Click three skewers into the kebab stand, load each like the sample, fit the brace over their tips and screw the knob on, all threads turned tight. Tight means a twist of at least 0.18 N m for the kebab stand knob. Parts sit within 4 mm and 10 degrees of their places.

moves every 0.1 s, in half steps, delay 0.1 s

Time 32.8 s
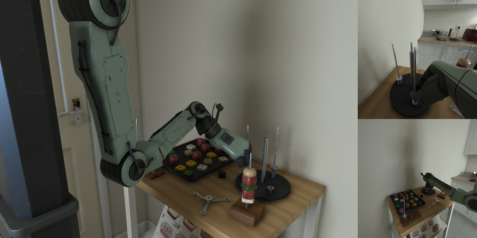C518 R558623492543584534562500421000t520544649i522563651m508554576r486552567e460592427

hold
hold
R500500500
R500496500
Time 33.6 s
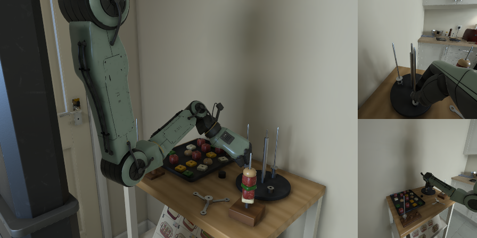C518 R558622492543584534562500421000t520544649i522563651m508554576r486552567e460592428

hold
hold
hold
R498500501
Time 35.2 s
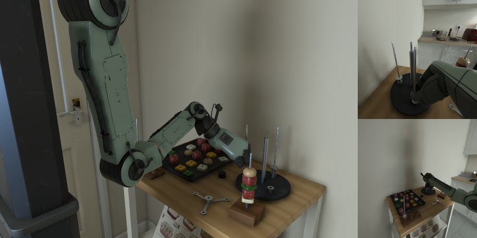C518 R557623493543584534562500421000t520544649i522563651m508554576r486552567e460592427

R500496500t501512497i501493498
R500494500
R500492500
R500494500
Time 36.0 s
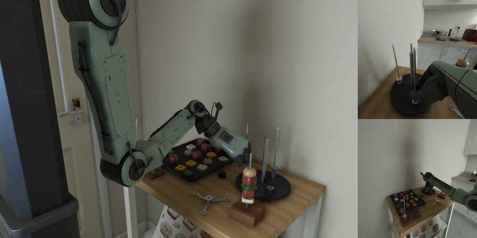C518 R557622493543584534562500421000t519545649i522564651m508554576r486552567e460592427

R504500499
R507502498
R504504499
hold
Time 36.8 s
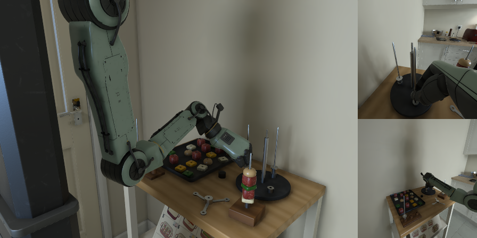C518 R558623493543584534562500421000t519545649i522564651m508554576r486552567e460592428

hold
hold
hold
R500500502
R500496502
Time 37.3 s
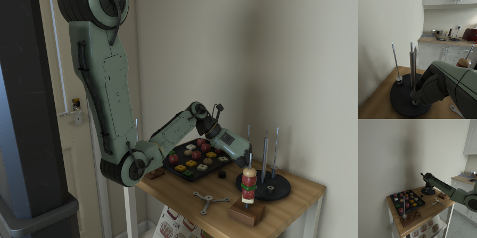C518 R558623492543584534562500421000t520545649i522564651m508554576r486552567e460592428

R500494500
R500492500
hold
hold
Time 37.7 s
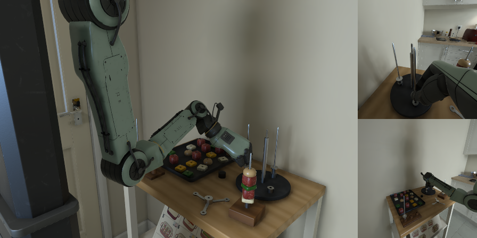C518 R558622492543584534562500421000t519545649i522564651m508554576r486552567e460592428

hold
hold
hold
R496498501
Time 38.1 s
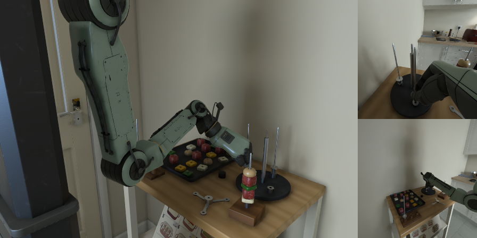C518 R558622493543584534562500421000t519545649i522564651m508554576r486552567e460592428

R493498504
R495500503
R498502501
R500504500
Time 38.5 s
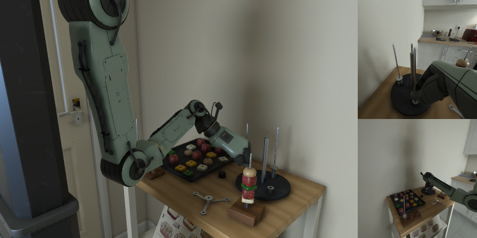C518 R557622493543584534562500421000t519545649i522564651m508554576r486552567e460592428

R500504500
R500504500
R500504500
R500504500
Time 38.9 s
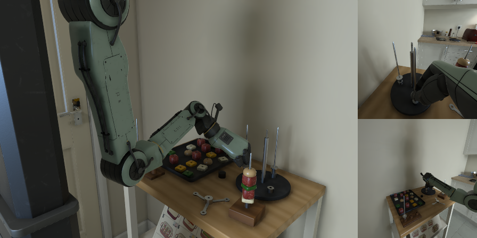C518 R557623493543584534562500421000t519545649i522564651m508554576r486552567e460592428

R498506500
hold
hold
hold
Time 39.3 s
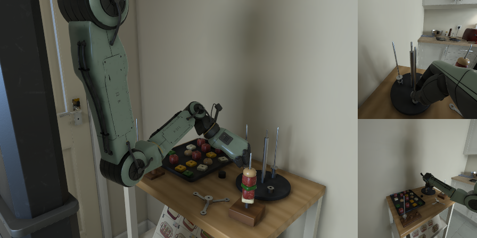C518 R557623493543584534562500421000t520545649i522564651m508554576r486552567e460592427

R500502500
R500498500
R500494500
R502492500
hold
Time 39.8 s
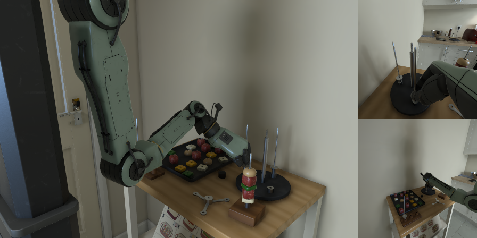C518 R557622493543584534562500421000t519545649i522564651m508554576r486552567e460592428

R500496500
hold
hold
hold
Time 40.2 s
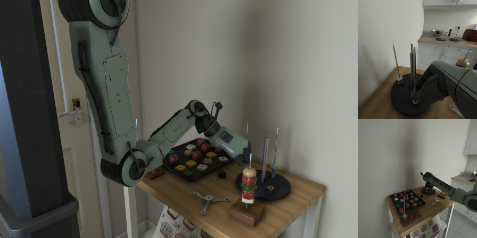C518 R557622493543584534562500421000t519545649i522564651m508554576r486552567e460592428

R502502500
R504502499
R502502499
R500502500
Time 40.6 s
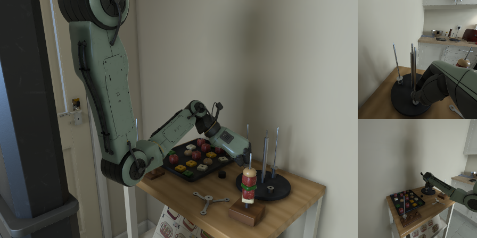C518 R558622493543584534562500421000t519545649i522564651m508554576r486552567e460592428

R500504500
R500504500
R500506500
R498506500
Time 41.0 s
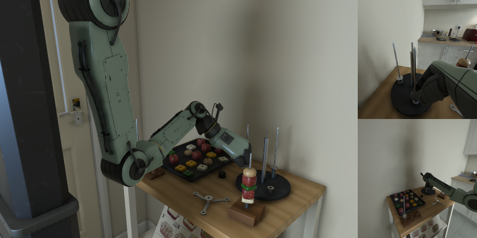C518 R558623493543584534562500421000t520545649i522564651m508554576r486552567e460592428

hold
hold
hold
R502500500
R500496500
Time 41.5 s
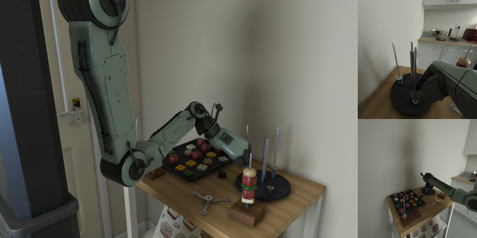C518 R557623493543584534562500421000t520545649i522564651m508554576r486552567e460592428

R500494500
R500492500
hold
hold
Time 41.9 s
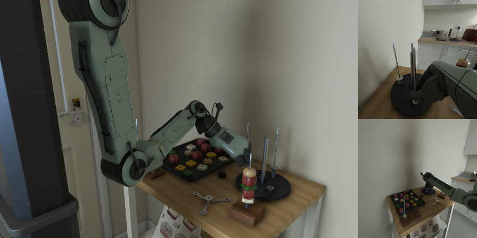C518 R557622493543584534562500421000t519545649i522564651m508554576r486552567e460592428

hold
hold
R500498500
hold
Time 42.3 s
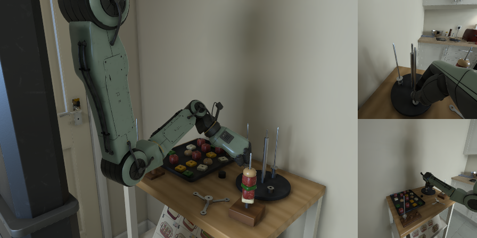C518 R558622493543584534562500421000t519545649i522564651m508554576r486552567e460592428

hold
hold
R499502498
R499502496
R499502496
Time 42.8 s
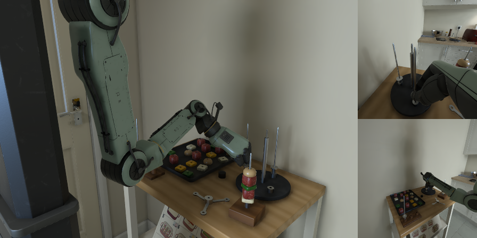C518 R557622493543584534562500421000t519545649i522564651m508554576r486552567e460592427

R500504498
R500504500
R500504500
R500506500
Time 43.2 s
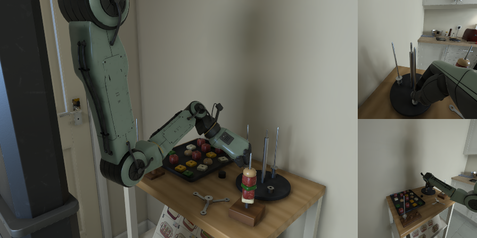C518 R557623492543584534562500421000t519545649i522564651m508554576r486552567e460592427

R500506500
hold
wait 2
R500506498
R500514498
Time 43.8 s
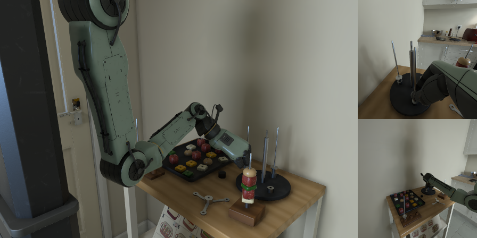C518 R557624492543584534562500421000t519545649i522564651m508554576r486552567e460592427

R500516498
R500516498
R499518498
R499524498
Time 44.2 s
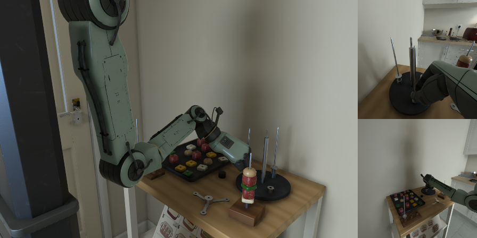C518 R558627492543583534562500421000t520545649i522564651m508554576r486552567e459592427

R500530500
R502534499t499509497i502489497
R504534499
R506536501
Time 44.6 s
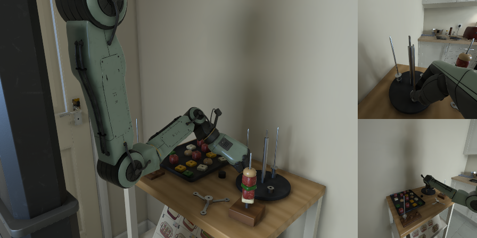C518 R557628492544583535562500422000t523546649i522564651m508554576r486552567e459592426

R506534501
hold
R506526501
R506516501
R506510501
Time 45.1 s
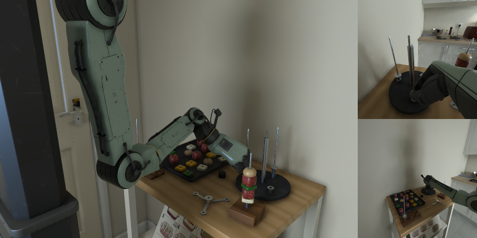C518 R557628492544583535562500422000t523545649i523564651m508554576r486552567e459592426

R504504501
R504502501
R502500500
hold
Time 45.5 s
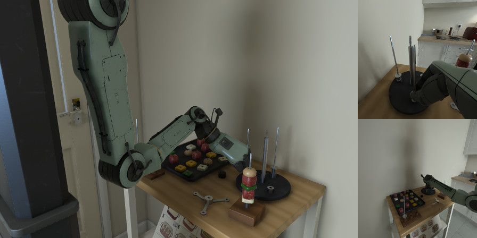C518 R557627492543584534562500422000t521545649i523564651m508554576r486552567e459592426

hold
R502502500t500507498i501492498
Rt500503499i500497499
Rt500499500i500501500
hold
Rt500499500i500502500
hold
Rt500497500i500505500
Rt499494499i498515500m500499504r500499504
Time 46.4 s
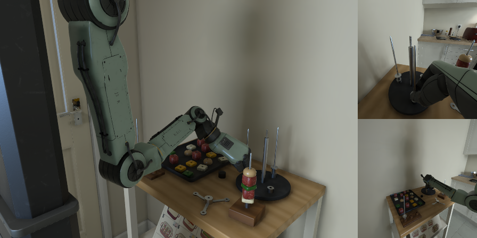C518 R557627492543584534562500421000t521542649i523564651m508554576r486552567e459592427

Rt499490499i498517498m500498508r501497507
Ri497520498m500498509r501497508
Rt499496500i499506499m500500505r500498508
Rt499500500i500499501m500501504
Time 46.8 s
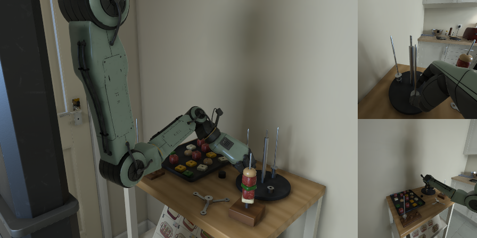C518 R557628492543584534562500421016t520533648i520583650m508552585r487548576e459592427

Rt499502500m500500503r500500504
Rm500499504
R497498497t500501500i500498500m500500503
R483488486
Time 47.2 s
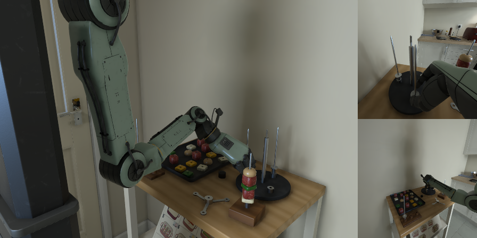C518 R557627492543584534562500421012t519535649i521579650m508552589r487548580e459592426

R465480475
R441476479500494500500
R424476490500488500500
R412480505500484502500
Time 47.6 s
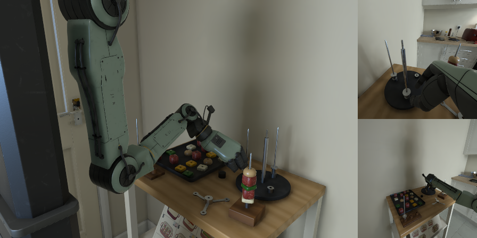C518 R545622488542584536565500424012t519535649i521578650m508553589r487548580e453592417

R405484518498482501500
R404486524498478501500
R403490527500476502500
R402492529500476502500
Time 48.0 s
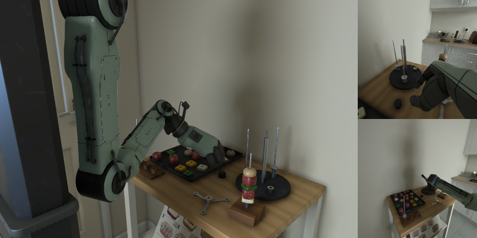C518 R523619493536584540576499435012t519535649i521578650m508553589r487548580e449592407

R402492529499476504500
R404494530499476504500
R404496532500474502500
R401498533500474502500
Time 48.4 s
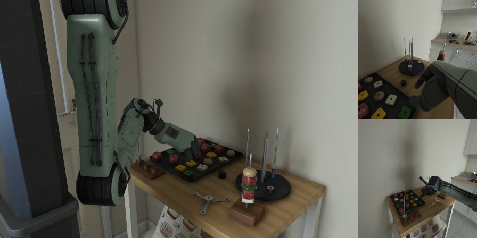C518 R501617499528585545586498449012t519535649i521578650m508553589r487548580e452591402

R401498533501474502500
R404500532501474504500
R404502532501474504500
R401504533501474502500
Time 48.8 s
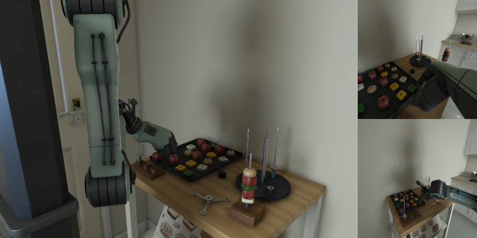C518 R480617506519585550594499466012t519535649i521578650m508553589r487548580e457591403

R403504534502474500500
R405506534501474502500
R413510534501476502500
R440516533501484502500
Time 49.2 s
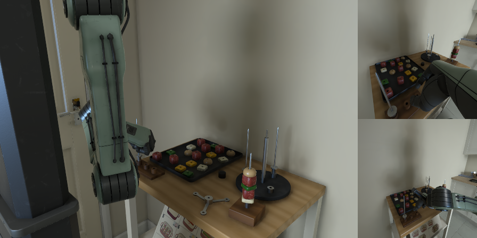C518 R459618513510584553599499484012t519535649i521578650m508553589r487548580e458592408

R468518529501490502500
R487512518
R496504507
hold
